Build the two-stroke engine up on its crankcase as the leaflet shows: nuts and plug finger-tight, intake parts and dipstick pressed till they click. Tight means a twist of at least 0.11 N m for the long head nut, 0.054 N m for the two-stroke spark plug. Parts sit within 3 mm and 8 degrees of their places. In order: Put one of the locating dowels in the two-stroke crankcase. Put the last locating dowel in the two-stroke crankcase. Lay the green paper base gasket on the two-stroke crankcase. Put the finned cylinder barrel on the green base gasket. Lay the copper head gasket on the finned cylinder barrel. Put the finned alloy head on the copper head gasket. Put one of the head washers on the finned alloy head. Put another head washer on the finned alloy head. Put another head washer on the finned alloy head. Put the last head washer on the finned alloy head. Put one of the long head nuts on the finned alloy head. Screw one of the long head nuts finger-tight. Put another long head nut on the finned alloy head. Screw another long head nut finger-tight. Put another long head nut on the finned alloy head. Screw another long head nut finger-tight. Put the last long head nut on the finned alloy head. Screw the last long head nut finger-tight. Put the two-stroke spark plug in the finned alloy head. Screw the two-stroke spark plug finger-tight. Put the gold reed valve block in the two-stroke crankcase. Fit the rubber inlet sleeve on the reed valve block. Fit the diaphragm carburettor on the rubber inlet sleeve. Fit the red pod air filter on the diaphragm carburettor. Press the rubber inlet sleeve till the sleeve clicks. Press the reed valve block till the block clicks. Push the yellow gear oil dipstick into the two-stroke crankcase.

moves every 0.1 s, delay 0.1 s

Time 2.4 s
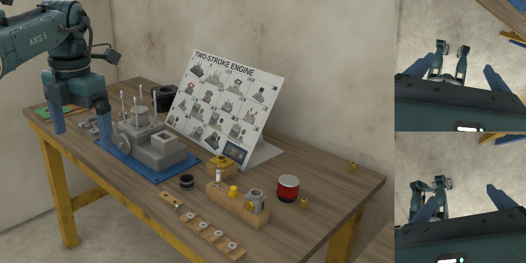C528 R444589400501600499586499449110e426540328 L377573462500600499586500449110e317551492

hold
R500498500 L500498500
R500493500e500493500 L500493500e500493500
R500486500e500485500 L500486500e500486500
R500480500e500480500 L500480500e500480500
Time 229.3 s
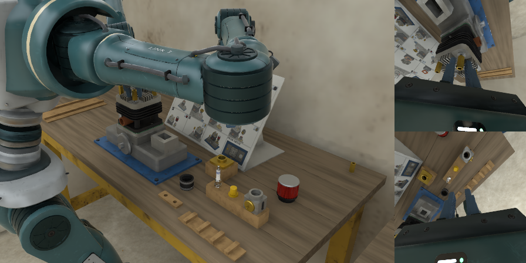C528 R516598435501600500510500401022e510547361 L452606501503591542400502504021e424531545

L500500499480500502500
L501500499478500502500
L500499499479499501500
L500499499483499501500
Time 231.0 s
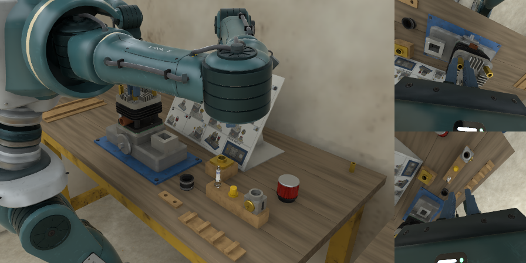C528 R515598435501600500510500401022e510547361 L451606501500600500437500577013e406541560

L502500499499557499500
L502500499499557499500
L502500499499557499500
L502500498499557499500
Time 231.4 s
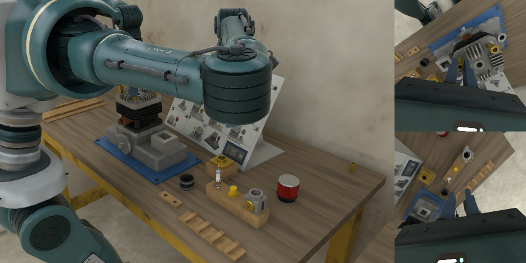C528 R515598435501600500510500401022e510548361 L451606501499600500517500599013e406541560

L502500498499557499500e500500500
L502500498499558499500
L502500497499557499500
L502500497498557500500
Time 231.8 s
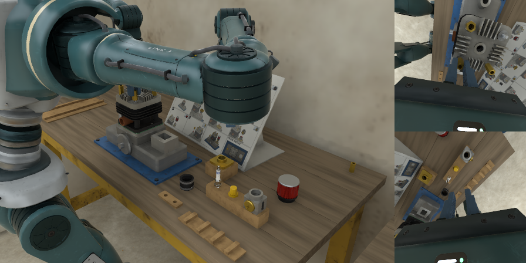C528 R515598435501600500510500401022e510547361 L452606501500600501584500554013e407541560

L501500497498558500500
L501500497498557500500e500500500
L501500497499557500500
L500500497499558499500
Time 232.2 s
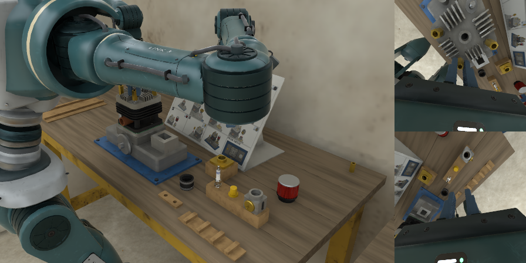C528 R516598435501600500510500401022e510547361 L452606502500600500596500473013e407541560

L500500497498558500500
L500500497499558500500
L500500497499558500500e500499500
L499500497499558500500
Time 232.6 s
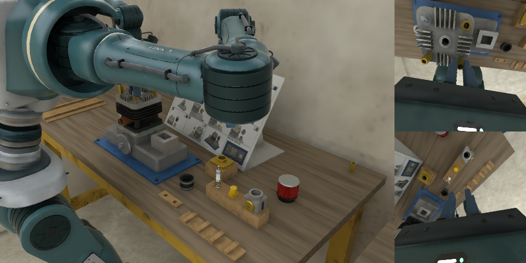C528 R516598435501600500510500401022e510548361 L452606501500600500543500410013e407542560

L499500498499557500500
L499500498499557500500
L499500498499555500500e500499500
L499500499499545500500
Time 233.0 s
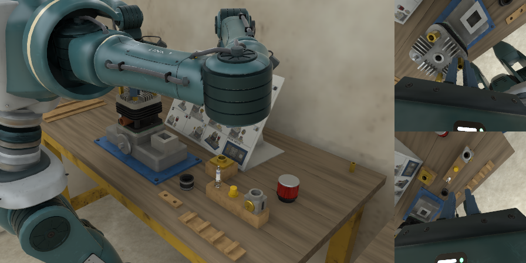C528 R516598435501600500510500401022e510548361 L452606501500600500462500408013e407543560

L499500499499533500500
L499500499500518500500
hold
L500500499499501500500
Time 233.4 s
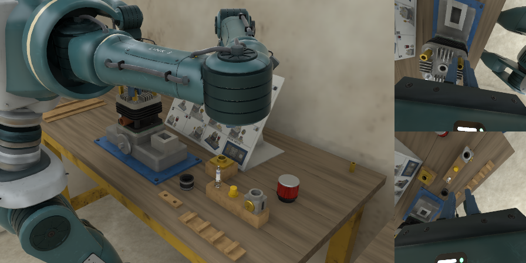C528 R516598435501600500510500401022e510548361 L452606501500600500428500430013e407543560

hold
hold
L500500499500500500515
L500500499500500500508
L500500500
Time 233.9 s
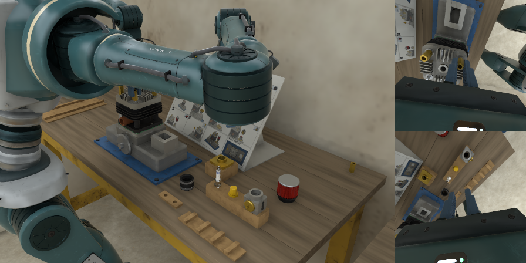C528 R516598435501600500510500401022e510548361 L452606501500600500428500431021e407543560

hold
L500500501499498500500
L500500500500488500500
L500500500500475500500
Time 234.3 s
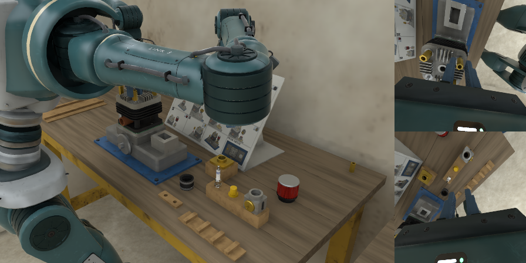C528 R516598435501600500510500401022e510548361 L452606501500600499430499428021e406543560

L500500500500459500500
L500500500500447501500
L500500500500443501500
L500500500500442500500e499497501
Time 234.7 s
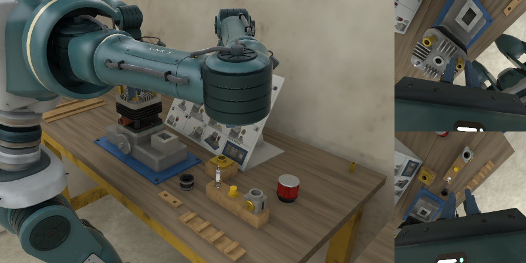C528 R516598435501600500510500401022e510548361 L452607501500600499487499401021e407543560

L500500500500441500500
L500500500500440500500
L500501500500442501500
L500500500500442501500e500498500
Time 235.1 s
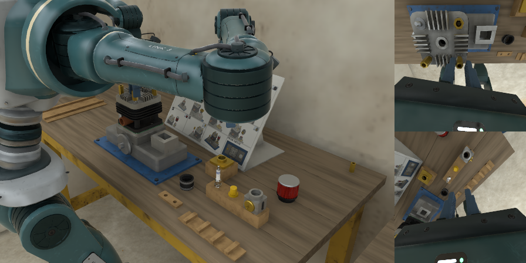C528 R516598435501600500510500401022e510547361 L452607501500600499568499427021e407543560

L500500500500442501500
L500500500500441500500
L500500500500442500500
L500500500500441500500e500496499
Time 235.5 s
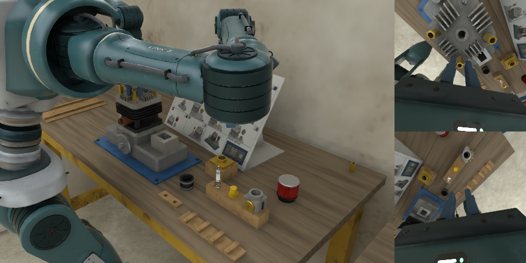C528 R516598435501600500510500401022e510547361 L452607501500600499600500505021e407542560

L500500500500441501500
L500499500500441501500
L500499500501442500500
L500500500501441500500
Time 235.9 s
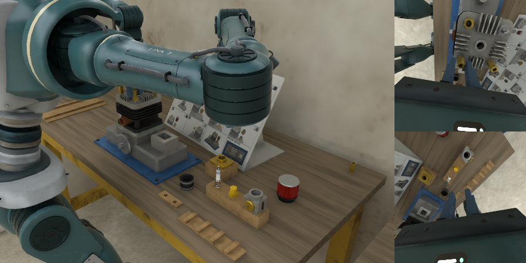C528 R516598435501600500510500401022e510548361 L452606501500600499560501580021e407541560

L500500500500442500500
L500500500500441500500
L500500500500441501500
L500500500500442501500e501496499
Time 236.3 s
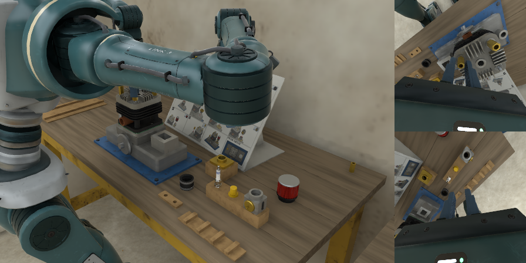C528 R516598435501600500510500401022e510548361 L452606501500600499479501598021e407541560

L500500500500441500500
L500500500500442500500
L499501500500453500500
L500500500500467501479
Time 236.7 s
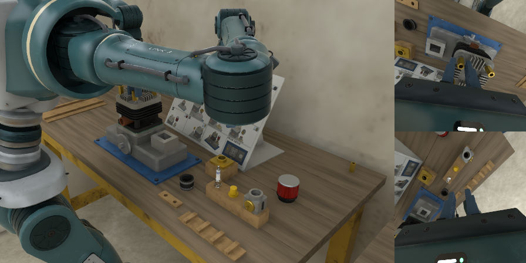C528 R516598435501600500510500401022e510548361 L452606501500600499413501549021e406540560

L500500500500482501500
hold
hold
L501500499500502500500
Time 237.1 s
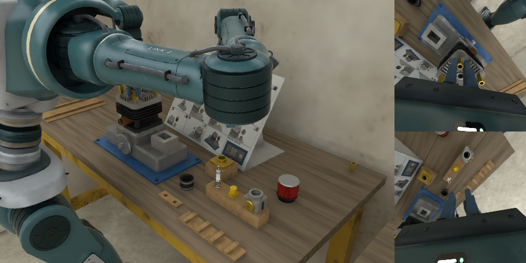C528 R515598435501600500510500401022e510548361 L452607501500600499404500527013e407540559

L501500499500512499500
L501500499500526499500
L501500499500541499500e500498500
L501500499500553499500
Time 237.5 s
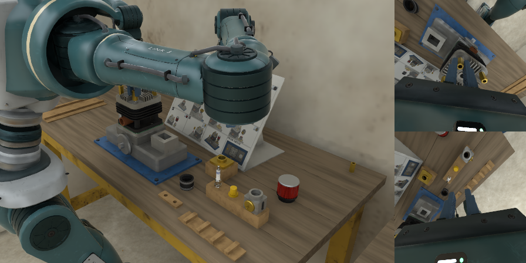C528 R515598435501600500510500401022e510548361 L452607501500600499419500559013e407540559

L501500499500558499500
L501500499499559499500
L502500499499560499500
L502500499499560499500e500500500
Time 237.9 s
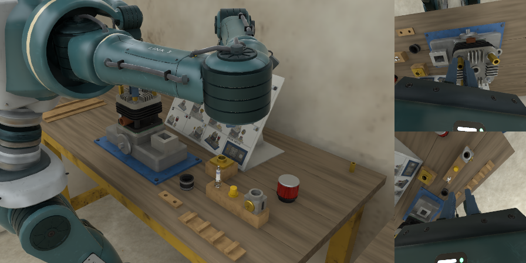C528 R516598435501600500510500401022e510548361 L451607501499600500480500598013e407541560

L502500498499561499500
L502500498499561499500
L502500498498560499500
L501500498498559499500
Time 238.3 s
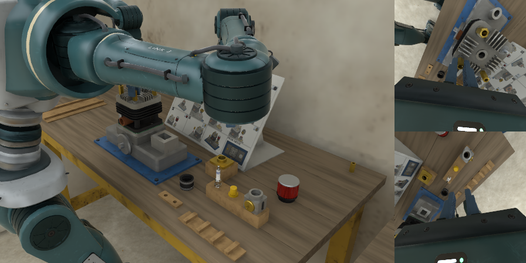C528 R515598435501600500510500401022e510547361 L452607501499600500563500578013e407541560

L501500498499560499500e499500501
L501500497499561500500
L501500497499560500500
L501500497498560500500
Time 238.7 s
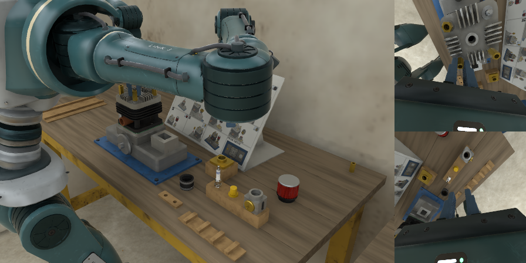C528 R516598435501600500510500401022e510547361 L452607501500600500600500502013e407542560

L501500497498561500500
L500500497499560500500e500500500
L500500497499559500500
L500500497499560500500
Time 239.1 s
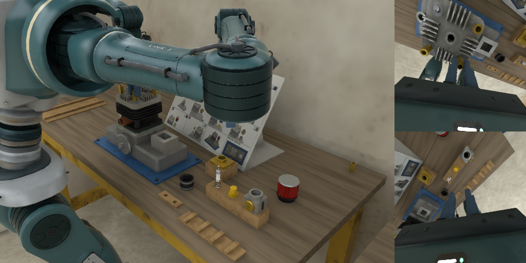C528 R515598435501600500510500401022e510547361 L452607501500600500566500425013e407542560

L500500498499560500500
L500500498499560500500e499500501
L500500498499561500500
L500500498499558500500
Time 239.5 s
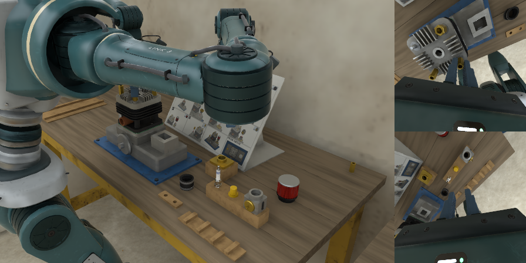C528 R516598435501600500510500401022e510547361 L452607501500600500485500401013e407543560

L500500498499548500500
L500500499499535500500
L500500499499520500500
hold
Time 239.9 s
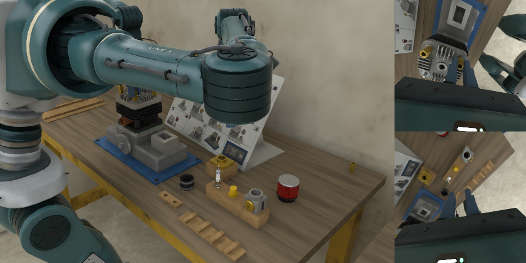C528 R516598435501600500510500401022e510547361 L452607501500600500429500430013e407543560

hold
hold
L500500499499500500515
L500500499499500500508
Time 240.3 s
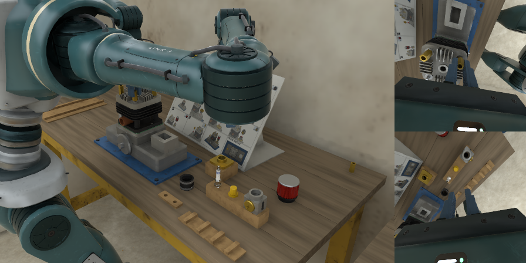C528 R516598435501600500510500401022e510547361 L452607501500600499428500430021e407543560

hold
hold
L500500500500494500500
L500500500500482500500e500496500
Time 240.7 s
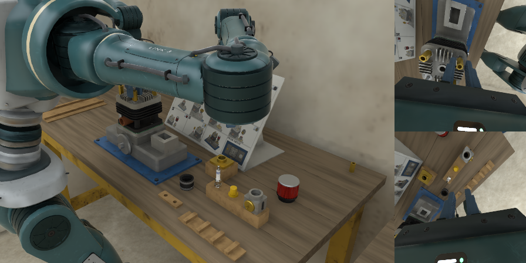C528 R516598435501600500510500401022e510547361 L452607501500600499431499428021e406544560

L500500500500467500500
L500500500500453501500
L499501500500445501500
L500500500500442501500
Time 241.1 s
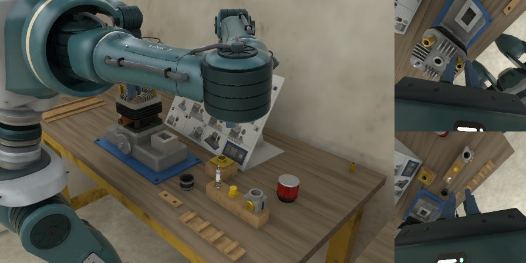C528 R516598435501600500510500401022e510547361 L452607501500600499487499401021e407543560

L500500500500441500500e500496499
L500500500500440500500
L500500500500441501500
L500499500500441501500
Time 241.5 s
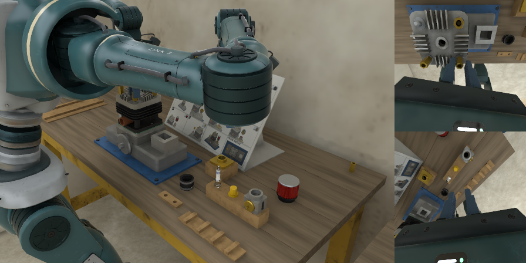C528 R516598435501600501510500401022e510548361 L452607501500600499567499426021e406542560

L500500500500441501500
L500500500500442500500
L500500500500441500500
L500500500500441500500
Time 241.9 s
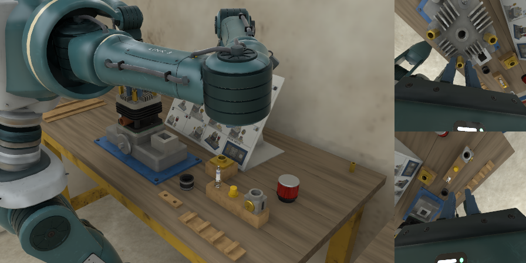C528 R516598435501600500510500401022e510548361 L452607501500600499600500504021e406542560

L500500500500441501500e501496499
L500500500500441501500
L500500500501442500500
L500500500501440500500
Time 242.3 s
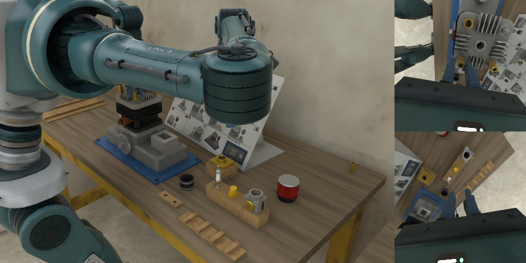C528 R516598435501600500510500401022e510547361 L452607501500600499561501579021e407541560

L500500500500441500500
L500500500500441500500
L500500500500441501500e500497500
L500500500500442501500
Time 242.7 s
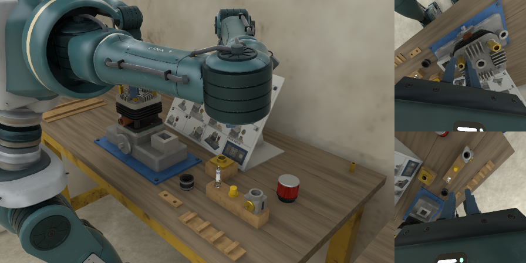C528 R516598435501600500510500401022e510547361 L452607501500600499478501598021e407541560

L500500500500441500500
L500500500500440500500
L500500500500448500500
L500500500500459501500
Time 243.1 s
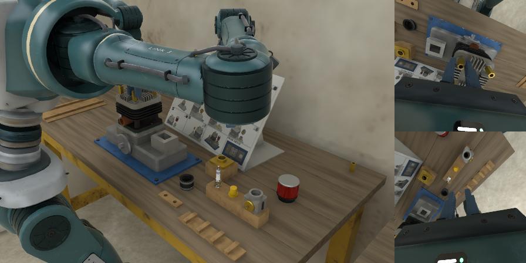C528 R516598435501600500510500401022e510547361 L452607501500600499413501549021e406541560

L500500500500474501479
L500500500500488500500
hold
hold
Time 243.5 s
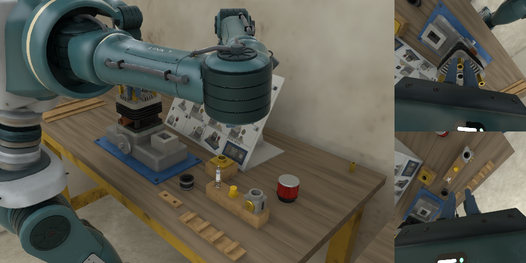C528 R515598435501600500510500401022e510547361 L452607501500600499404500527013e406541560

L501500500500507500500e501496499
L501500500500519500500
L501500500500533499500
L501500500500547499500
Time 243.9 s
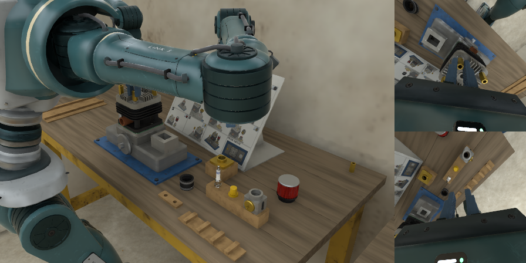C528 R515598435501600500510500401022e510547361 L452607501500600499414500551013e407540560

L501500500500557499500
L501500499500560499500
L502500499499559499500
L502500499499560499500e500500500
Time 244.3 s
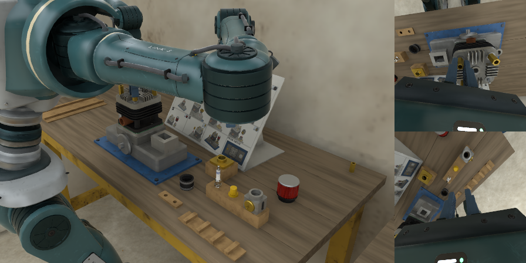C528 R515598435501600500510500401022e510547361 L451607501499600500480500598013e407542560

L502500499499560499500
L502500498499560499500
L502500498499560499500
L502500498499561499500
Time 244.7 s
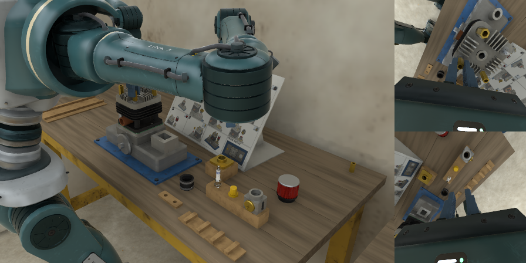C528 R515598435501600500510500401022e510547361 L451607501499600501571500571013e407542560

L502500497498560499500e499498500
L502500497498560499500
L501500497498560500500
L501500497499560500500
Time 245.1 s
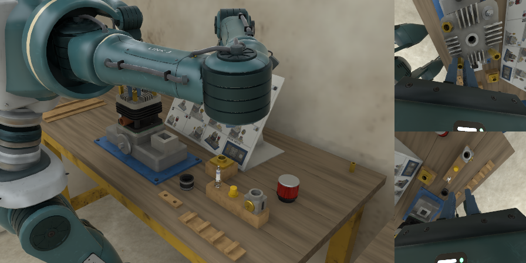C528 R515598435501600500510500401022e510548361 L452607501500600500600500502013e407542560

L501500497499561500500
L500500497498560500500
L500500497498560500500e499500501
L500500497499561500500
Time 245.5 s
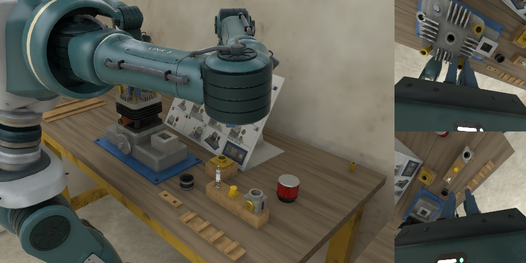C528 R516598435501600500510500401022e510547361 L452607501500600500565500424013e407542560

L500500497499560500500
L500500498499559500500
L499500498499560500500
L499500498499560500500e499500501
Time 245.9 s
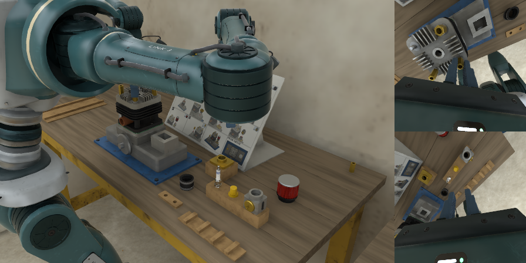C528 R516598435501600500510500401022e510547361 L452607501500600500474500403013e407543560

L499500498499554500500
L499500499499542500500
L500500499499527500500
L500500499499512500500
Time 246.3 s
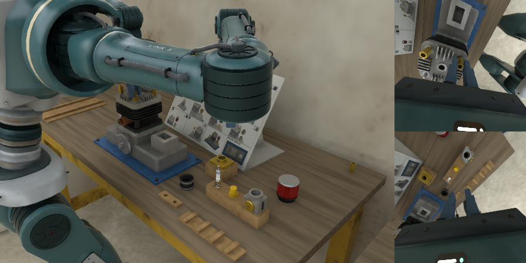C528 R516598435501600500510500401022e510547361 L452607501500600500429500430013e407543560

hold
hold
L500500499499500500514
L500500499499500500508
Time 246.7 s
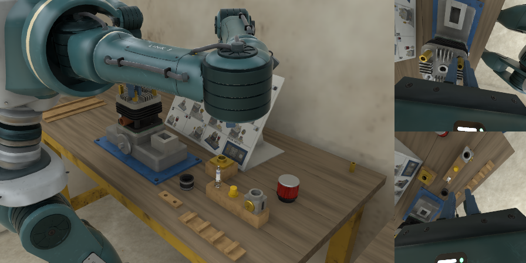C528 R516598435501600500510500401022e510547361 L452607501500600499428500431017e407543560

hold
L500500500500500500500
L500500501500498500500
L500500501500488500500
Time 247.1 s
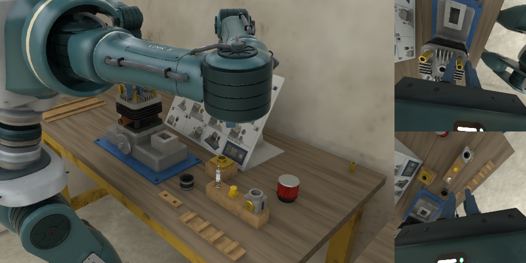C528 R516598435501600500510500401022e510547361 L452607501500600499429499430021e407543560

L500500500500475500500
L500500500500459500500e500496499
L500500500500447501500
L500500500500443501500
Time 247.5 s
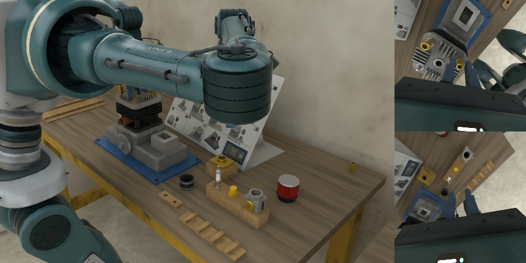C528 R515598435501600501510500401022e510548361 L452607501500600499476499403021e406542560

L500499500500442500500
L499500500500442500500
L500500500500440501500
L500500500500441501500
